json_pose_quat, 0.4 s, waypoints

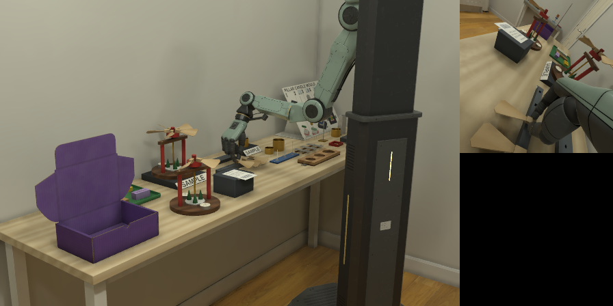R 441 342 50, 2 -5 -100, -42 90 -6, 0, tips 19 42 148, 22 67 150, 8 52 85, -13 49 75. Base. Camera -1748 1265 735, 89 -36 -27, -38 -93 0
{"arm": {"position": [0.441, 0.342, 0.050], "rotation": [0.006, -0.218, 0.976, -0.027], "gripper": 0.000, "thumb": [0.019, 0.042, 0.148], "index": [0.022, 0.067, 0.150], "middle": [0.008, 0.052, 0.085], "ring": [-0.013, 0.049, 0.075]}, "base": [0.000, 0.000, 0.000]}

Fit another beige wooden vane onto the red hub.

{"arm": {"position": [0.429, 0.351, 0.084], "rotation": [0.007, -0.228, 0.973, -0.027], "thumb": [0.022, 0.059, 0.142], "index": [0.025, 0.051, 0.143], "middle": [0.008, 0.052, 0.080], "ring": [-0.013, 0.049, 0.071]}}
